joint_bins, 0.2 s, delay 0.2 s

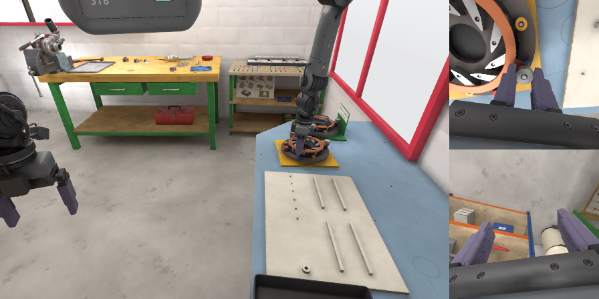R joints 64 56 -95 125 -76 -26 157, 307 -243 259, 0 0 -100, 0 100 0, 94. L joints -27 84 -68 92 5 -7 -43, -2 562 75, 0 0 -100, 76 -65 0, 25. Torso joints 619. Base. Camera 753 -5 613, -82 25 -52, 30 95 -1

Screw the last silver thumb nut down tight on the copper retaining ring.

128 128 128 128 128 128 128 255 131 128 125 128 127 129 61 0 128 128 128 128
